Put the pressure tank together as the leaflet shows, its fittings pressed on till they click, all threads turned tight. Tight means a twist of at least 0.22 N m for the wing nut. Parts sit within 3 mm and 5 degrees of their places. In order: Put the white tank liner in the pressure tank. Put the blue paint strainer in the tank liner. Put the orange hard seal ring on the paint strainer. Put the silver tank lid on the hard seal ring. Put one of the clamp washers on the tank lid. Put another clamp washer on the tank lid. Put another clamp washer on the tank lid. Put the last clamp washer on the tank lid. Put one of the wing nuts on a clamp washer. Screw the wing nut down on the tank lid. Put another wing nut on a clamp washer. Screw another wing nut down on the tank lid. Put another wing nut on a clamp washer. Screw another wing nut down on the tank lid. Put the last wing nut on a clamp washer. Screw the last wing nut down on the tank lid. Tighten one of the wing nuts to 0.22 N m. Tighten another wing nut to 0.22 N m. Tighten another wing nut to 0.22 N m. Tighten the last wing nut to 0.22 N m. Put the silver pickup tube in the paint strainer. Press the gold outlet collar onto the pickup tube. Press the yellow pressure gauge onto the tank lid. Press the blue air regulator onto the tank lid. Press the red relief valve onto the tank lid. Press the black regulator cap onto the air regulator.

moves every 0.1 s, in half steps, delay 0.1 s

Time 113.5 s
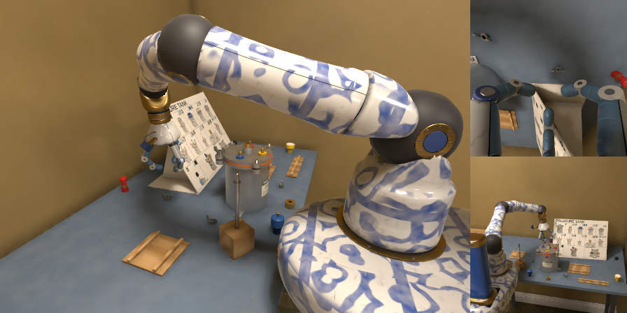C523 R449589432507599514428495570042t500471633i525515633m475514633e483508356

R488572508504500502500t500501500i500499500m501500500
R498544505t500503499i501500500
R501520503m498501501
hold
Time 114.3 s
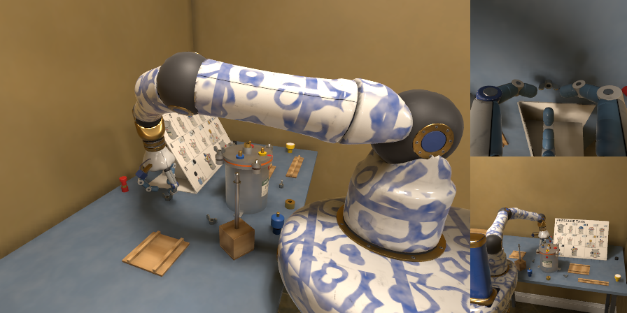C523 R446602434507598516429493570039t500472632i524513632m476514632e482515358

R502534501486502507500
R503538503482502507500e507522540
R504532506482500507500
R502524505486500507500
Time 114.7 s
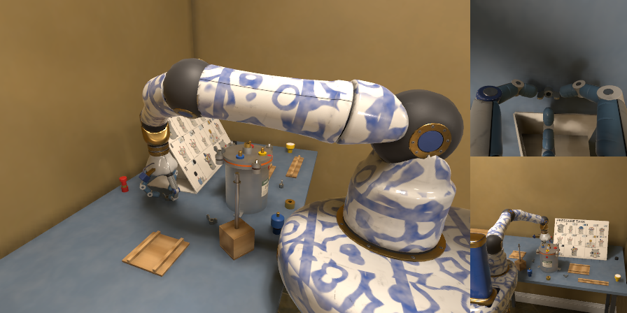C523 R447610434502600505429498571039t500472632i524513632m476514632e483518365

R502516505489500506500
R501508503
hold
hold
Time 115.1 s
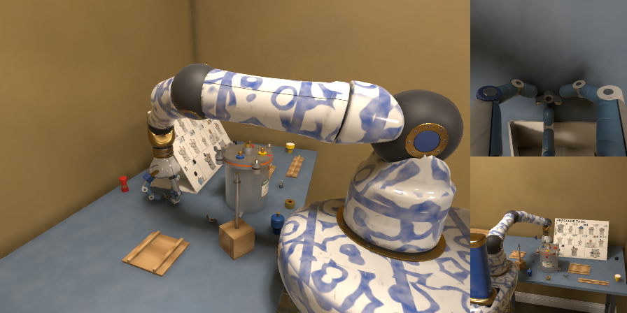C523 R447612435500600500429500571039t500472632i524513632m476514632e484519369

Rt500503500i498499500m502499500
R500500500t500505500i496498500m504498500
Rt500505500
Rt500504500i496498500m504498500
Rt500503500i496498500m504498500
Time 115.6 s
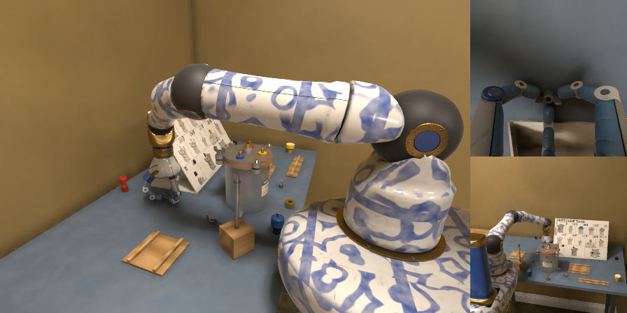C523 R447612435500600500429500571030t500477632i520512632m480512632e484519369

Rt500503500i496498500m504498500
Rt500503500i496498500m504498500
Rt500503500i496498500m504497500
Rt500504500i496498500m504497500
